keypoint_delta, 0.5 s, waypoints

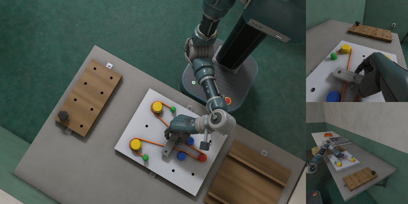R 70 1138 68, -27 85 -44, -88 -3 48, 11, tips 17 29 124, 15 66 125, 7 45 63, -11 43 56, -22 42 51. Base. Camera 1184, 0 98 18, 100 0 0

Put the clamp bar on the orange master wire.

R500506501489499504509500494t501519494i503482494m500500500r500500500l500500500 B500499500
